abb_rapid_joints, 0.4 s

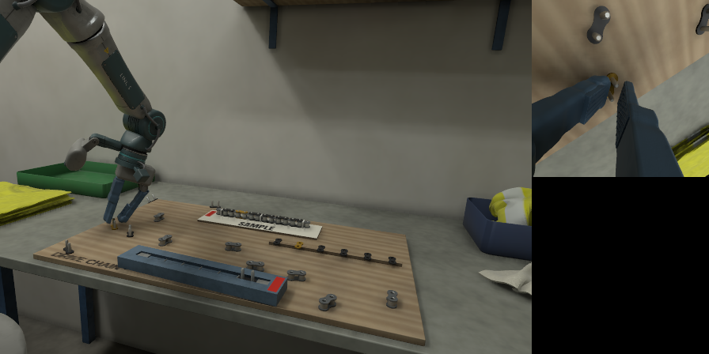R joints 7 33 102 16 60 -53, 526 -4 39, -20 27 -94, -55 76 34, 14. Torso joints 64. Base. Camera -247 -481 345, 97 13 -22, 14 -99 5
MoveAbsJ [7.5,32.9,101.8,16.4,60.4,-53.4], vmax, fine, tool0;
g_MoveTo 14.0;
Set_torso [64.2];
Set_base [0.0,0.0,0.0];

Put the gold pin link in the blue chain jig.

MoveAbsJ [7.5,34.0,102.1,16.6,59.1,-53.8], vmax, fine, tool0;
